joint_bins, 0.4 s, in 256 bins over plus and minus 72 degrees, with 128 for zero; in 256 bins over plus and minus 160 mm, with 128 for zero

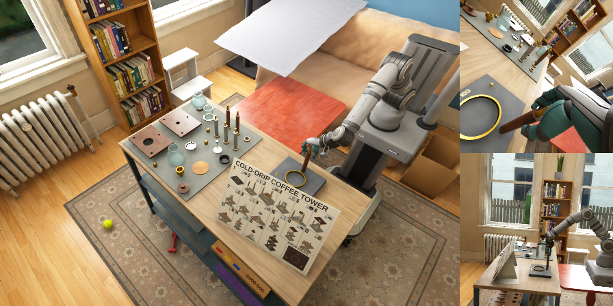R joints 14 33 9 101 130 -61 -56, 470 -155 152, 0 0 -100, -18 -98 0, 32, tips 13 17 104, 18 61 105, 3 61 105. Torso joints 586. Base. Camera 1276 136 1063, -47 -46 -75, -69 73 -1

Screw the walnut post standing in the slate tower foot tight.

140 110 127 157 90 183 94 102 128 128 128 128 128 128 128 128 128 128 128 128 128
